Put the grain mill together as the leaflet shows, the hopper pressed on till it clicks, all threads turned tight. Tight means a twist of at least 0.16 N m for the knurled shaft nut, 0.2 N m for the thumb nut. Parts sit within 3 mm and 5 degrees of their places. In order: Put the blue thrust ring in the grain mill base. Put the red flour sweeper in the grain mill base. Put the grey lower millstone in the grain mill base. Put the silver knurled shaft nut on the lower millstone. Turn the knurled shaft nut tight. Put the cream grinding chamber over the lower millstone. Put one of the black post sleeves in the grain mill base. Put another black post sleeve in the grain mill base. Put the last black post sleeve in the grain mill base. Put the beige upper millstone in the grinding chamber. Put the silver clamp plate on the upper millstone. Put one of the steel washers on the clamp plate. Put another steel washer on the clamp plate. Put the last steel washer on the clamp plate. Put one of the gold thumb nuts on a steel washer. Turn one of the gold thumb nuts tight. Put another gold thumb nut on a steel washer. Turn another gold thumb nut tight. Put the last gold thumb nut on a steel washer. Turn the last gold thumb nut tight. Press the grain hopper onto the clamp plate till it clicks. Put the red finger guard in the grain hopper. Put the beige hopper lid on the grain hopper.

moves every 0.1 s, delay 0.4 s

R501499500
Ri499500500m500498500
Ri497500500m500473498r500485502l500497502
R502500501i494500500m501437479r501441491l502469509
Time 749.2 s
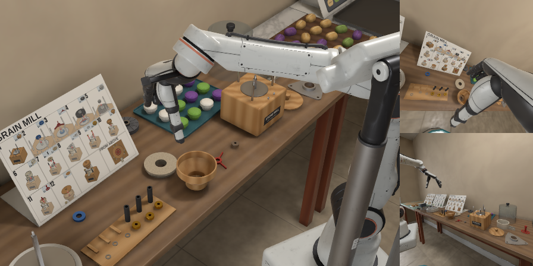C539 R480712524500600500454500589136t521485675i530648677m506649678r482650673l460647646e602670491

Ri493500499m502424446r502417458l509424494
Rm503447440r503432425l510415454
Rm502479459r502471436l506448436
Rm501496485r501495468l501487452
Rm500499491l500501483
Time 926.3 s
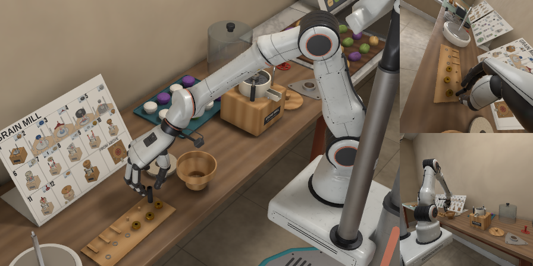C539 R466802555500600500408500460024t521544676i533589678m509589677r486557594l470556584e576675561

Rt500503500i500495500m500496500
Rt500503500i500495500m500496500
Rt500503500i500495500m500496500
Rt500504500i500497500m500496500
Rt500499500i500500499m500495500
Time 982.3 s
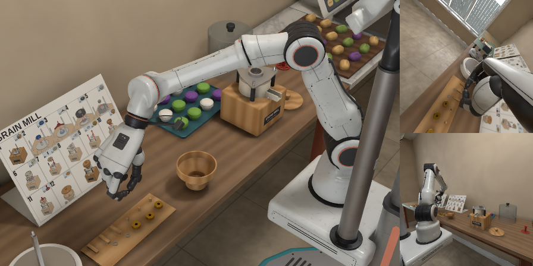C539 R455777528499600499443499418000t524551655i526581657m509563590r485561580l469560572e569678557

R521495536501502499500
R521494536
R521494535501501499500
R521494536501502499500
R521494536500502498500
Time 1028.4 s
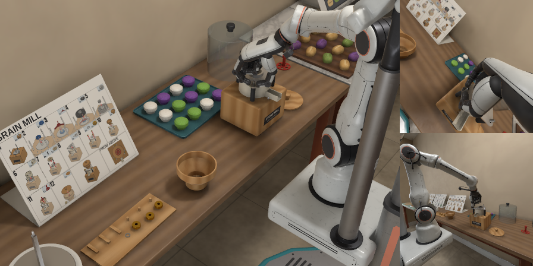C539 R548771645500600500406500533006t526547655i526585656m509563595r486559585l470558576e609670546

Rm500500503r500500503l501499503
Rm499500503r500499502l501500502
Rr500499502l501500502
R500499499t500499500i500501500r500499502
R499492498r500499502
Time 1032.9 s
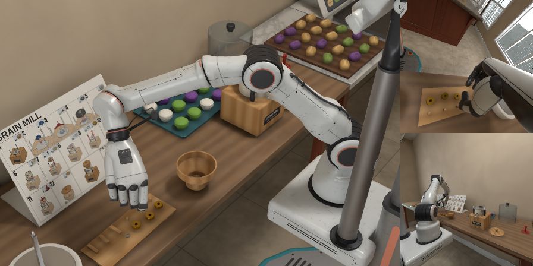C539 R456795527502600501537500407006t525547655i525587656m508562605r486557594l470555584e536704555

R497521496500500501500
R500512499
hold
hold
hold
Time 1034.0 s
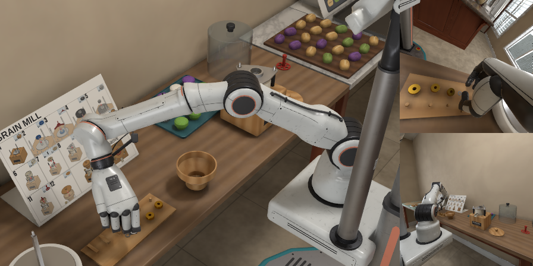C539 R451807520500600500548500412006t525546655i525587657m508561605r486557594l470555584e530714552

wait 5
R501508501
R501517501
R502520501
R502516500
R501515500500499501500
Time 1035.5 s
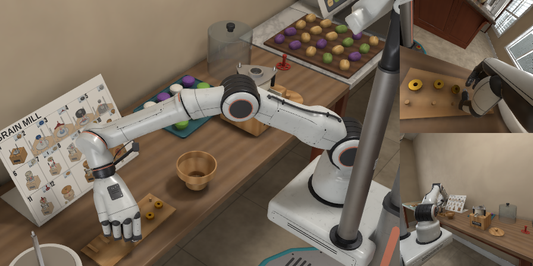C539 R451817521500600500549500413006t525546655i525587657m508561605r486557594l470555584e527718552

hold
Ri500496501
R501501501t499503500i500495500
Rt499503500i500495500
Rt500499500i500499500
Rt501501498i501498499
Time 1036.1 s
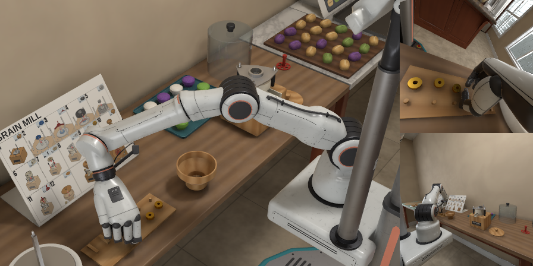C539 R451818520500600500549500413000t525551655i526584657m508561605r486557594l470555584e527718552

Rt501503497i501496498m500501497r500501496l500501497
Rt501506497i501495498m501500495r500500496l501500496
Rr500500496l501501496
R501498501m500500495r500500496l501501496
R501495501m500500496r500501496
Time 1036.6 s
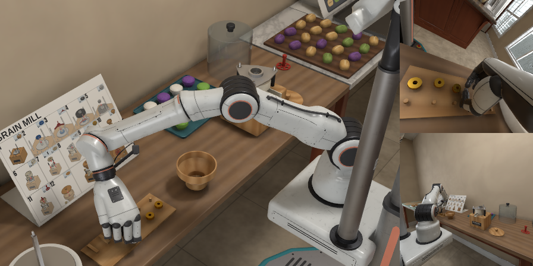C539 R451818520500600500549500413000t525551655i526581656m508561605r486557593l470556584e527718552

R501490500i500494498m500500496r500501496l500501497
R502486500m500500496r500501496l500501497
R502483500
R501482500i501494497m500500496r500501496l500501497
R501485500
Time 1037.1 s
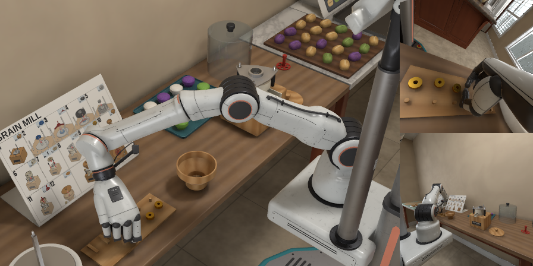C539 R451817521500600500549500413000t525551654i526581657m509562597r486558586l470557578e528717552

R501492500m500501497r499501497l500501498
hold
Rm500502498r499502499
hold
R502492500
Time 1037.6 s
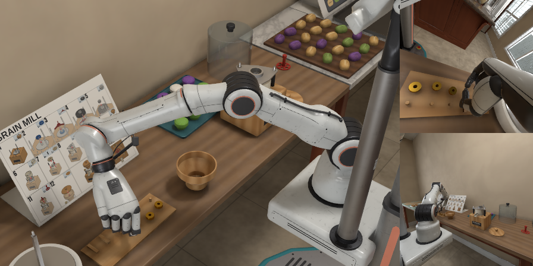C539 R451809521500600500549500413000t525551655i526581657m509562591r486559581l469559573e529715552

R502478500
R502466502
R504461504
R507461508
R511462513
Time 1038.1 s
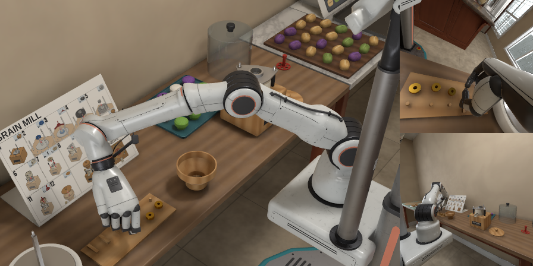C539 R451805521500600500549500413000t525551655i526581657m509564589r485560580l469559573e530713552

R515468517500502499500
R516476517500506499500
R515483517500510499500
R514488516500512499500
R514491517500513499500
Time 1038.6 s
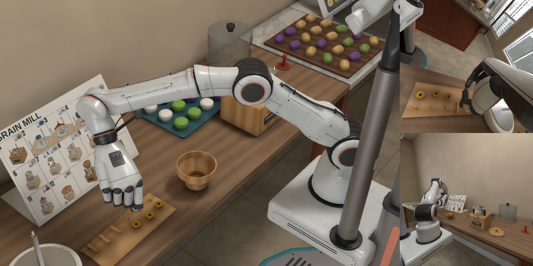C539 R454787525499600500548500412000t525551655i526581657m509564589r485560580l469559573e535706554

R516492519500514499500
R519492523500514500500
R522492526500514500500
R524493528500514500500
R524493528500514500500
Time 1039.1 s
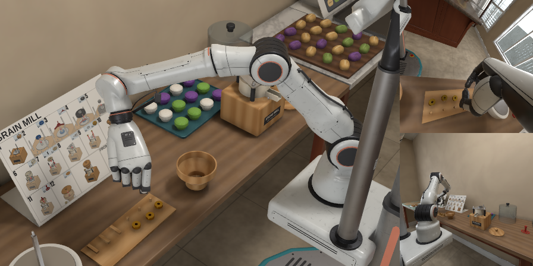C539 R462780535500600500526500404000t525551655i526581657m509564589r485560580l469559573e549691560

R523493529500514500500
R524493529500514500500
R524494529501513500500
R524494528501513500500t500505498i501493496r500501499
R523494529500514499500
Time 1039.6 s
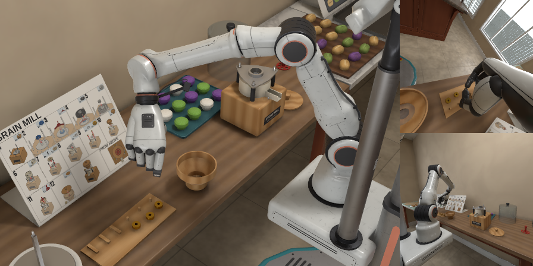C539 R473777548500600500502500400000t525551655i526581657m509564589r485560580l469559573e562682563

R523493529500514499500
R524493529501513499500
R524494528501513500500
R524494529501514500500
R524494530501514499500
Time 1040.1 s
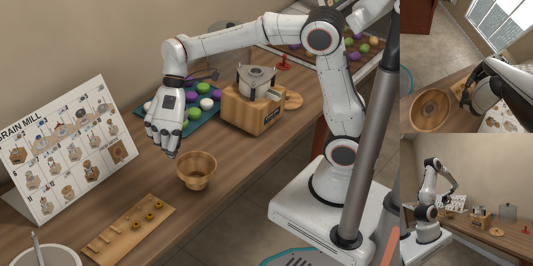C539 R487773566500600499473499404000t524551655i526581656m509564589r486561579l469559573e582674565

R523494529500513499500
R523494529500514499500
R524494529501514499500
R524494529501514499500
R524494529501514499500
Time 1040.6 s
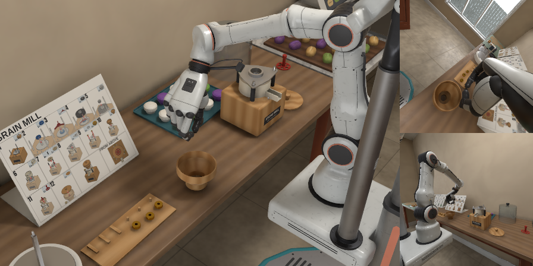C539 R498771580499600499451499413000t524551655i526581656m509564589r486561579l469559573e593671564

R523494530501514499500
R523494529501514499500
R523494529501513499500
R524494529501513499500
R523493529501514499500
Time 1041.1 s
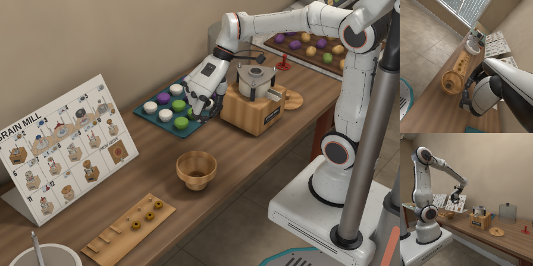C539 R510768596499600499430499429000t524551655i526581656m509564589r486561579l469559573e603670559

R523494529501514499500
R523494529501514499500
R523494529501514499500
R523494529501514499500
R523494529501514499500
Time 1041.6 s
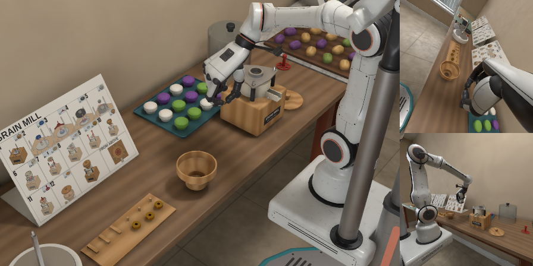C539 R524764613499600499412499452000t524551655i526581656m509564589r486561579l469559573e608670554

R522494529501513499500
R522494529501513499500
R523495530500514499500
R523495529500514499500
R523494529501514499500
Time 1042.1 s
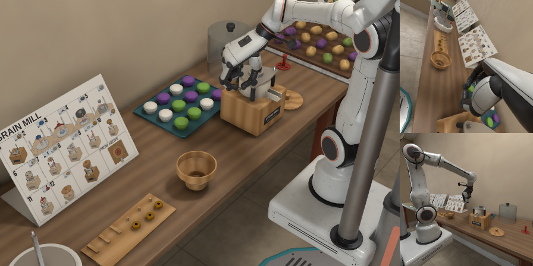C539 R536761628499600500403499477000t524550655i526581656m509564589r486561579l469559573e609670551

R523494529501514499500
R522494529501514499500
R522494529501514499500
R522494529501513498500
R523494529501514499500
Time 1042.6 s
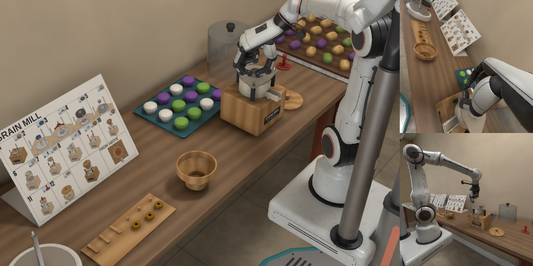C539 R549759644499600499400499504000t524550655i526581656m509564589r486561579l469559573e608670552

R523494529501514499500
R519495524501513499500
R513498517501512499500
R509503511501509499500t501507497i501495497
R509508511
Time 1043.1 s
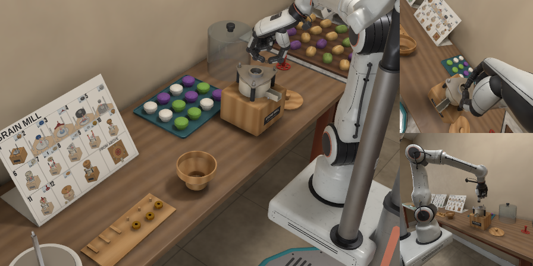C539 R561756660499600499405500530000t524550655i526581656m509564589r486561579l469559573e606670555

R508514510501501499500
R505519506
R501516502501500500500
R500507500
hold
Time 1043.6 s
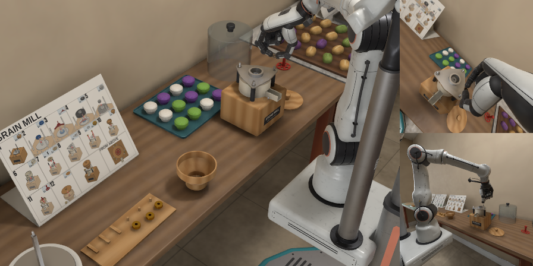C539 R567759668500600499410501543000t524551655i526581656m509564589r486561579l469559573e606670559

R500499499
hold
hold
hold
R499500499
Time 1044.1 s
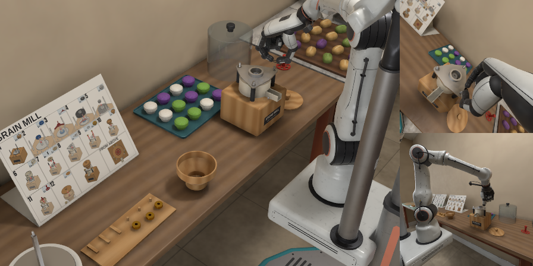C539 R567763668500600500410500543000t524551655i526581656m509564589r486561579l469559573e606670560

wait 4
R500500500
hold
hold
hold
R500506499
R500512499
R500514499
R500512500
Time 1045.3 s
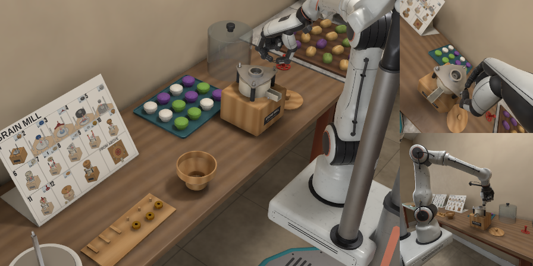C539 R567763668500600500409500543000t524551655i526581656m509564589r486561579l469559573e606670560

R500510500
R500509500
R500506500
R500504500
hold
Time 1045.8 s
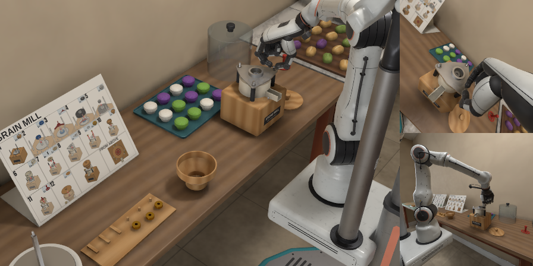C539 R567770668500600500409500542001t524550655i526581656m509564589r486561579l469559573e606670562

R500501499
hold
hold
Rt501504498i501498499
Rt501500500i500499500
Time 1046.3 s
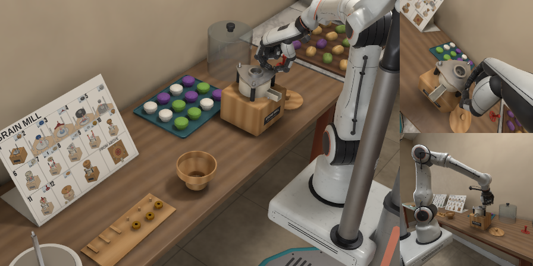C539 R567772668500600500410500543000t524551655i526581656m509564589r486561579l469559573e606670563

Rt500499500i500501500
Rt500498500i499502500
Rt500497500i500503500
hold
R501500500t500497500i500503500
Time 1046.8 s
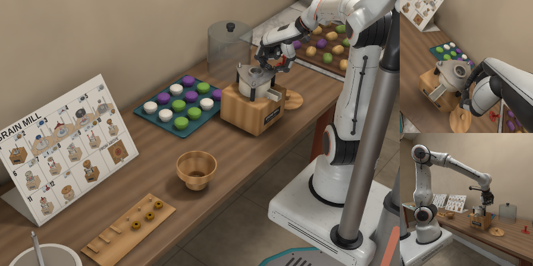C539 R567772668500600500410500543001t524550655i526581656m509564589r486561579l469559573e606670563

Rt500497501
R500496500i499502500
R500489500i499501501
R500480499t500500501m500499504r500499502l500499502
R500473499t500501500m500498509r501495505l500500504
R500472500t500502499m500497511r500497508l501498505
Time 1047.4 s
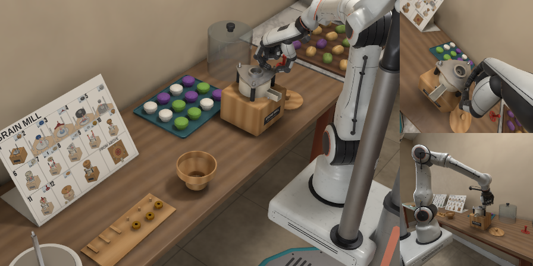C539 R567772668500600500409500543006t524547655i526585655m509564589r486561579l469559573e606670563

R500475500m500499510r500499505l501497508
R500484500m500500507r500500503
R500493500m500500503r500500503l500500502
Rm499501502l501500502
Rr500500503l501500502
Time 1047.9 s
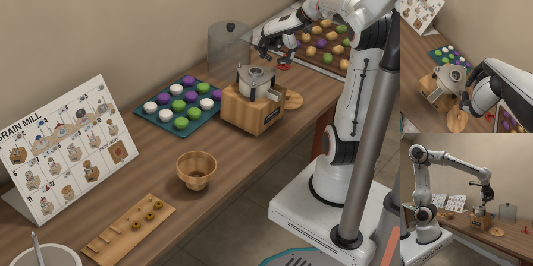C539 R567760668500600500410500543005t524547655i525586656m509561599r486557586l469558577e606670558

Rm500501502r500500503
Rt500499502i500502503m500500502
Rt500489512i498514514m499501517
Rt500472521i499535521m498515545r500500501
Rt499454519i503551516m497554565r500500501
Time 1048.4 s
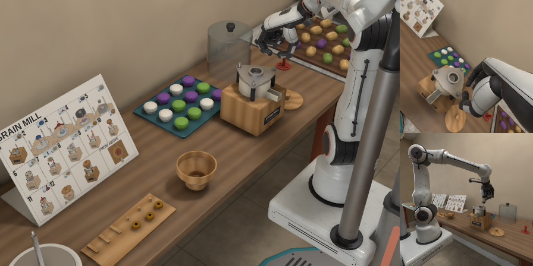C539 R567757668500600500410500543005t524548655i525586657m509562604r486557591l470556583e606670558

Rt500456509i509543505m499584551r500500502l500500501
Rt498468500m501568523
Rt498484497i506507498m503533502
Rt498492498m502509499
hold
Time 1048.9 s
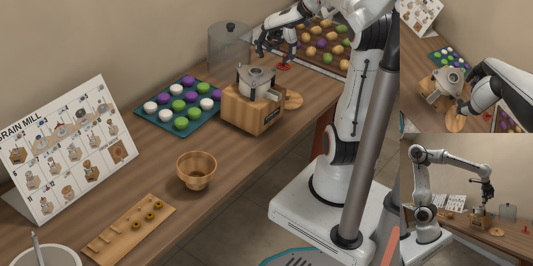C539 R567757668500600500410500543063t524518676i524625680m507579655r486557593l470556584e606670558

hold
hold
hold
hold
hold
